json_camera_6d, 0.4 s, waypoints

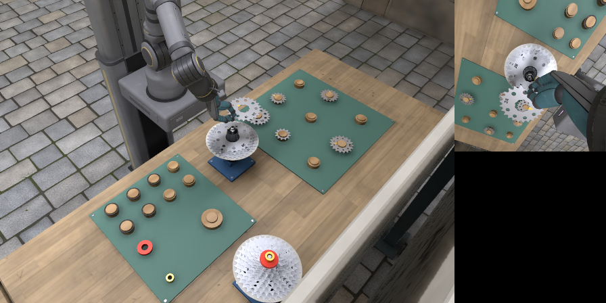R 27 -116 996, 83 -3 56, -39 69 61, 0, tips 16 54 94, 17 59 105, 4 61 106. Base. Camera 892, 1 -64 -77
{"arm": {"position": [0.027, -0.116, 0.996], "rotation": [0.406, 0.725, -0.556, -0.390, 0.688, 0.612], "gripper": 0.000, "thumb": [0.016, 0.054, 0.094], "index": [0.017, 0.059, 0.105], "middle": [0.004, 0.061, 0.106]}, "base": [0.000, 0.000, 0.000]}

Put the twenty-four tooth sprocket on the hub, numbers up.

{"arm": {"position": [-0.007, -0.068, 0.984], "rotation": [0.323, 0.752, -0.575, -0.408, 0.659, 0.632], "gripper": 0.000, "thumb": [0.016, 0.059, 0.091], "index": [0.017, 0.050, 0.103], "middle": [0.004, 0.058, 0.105]}, "base": [0.000, 0.000, 0.000]}
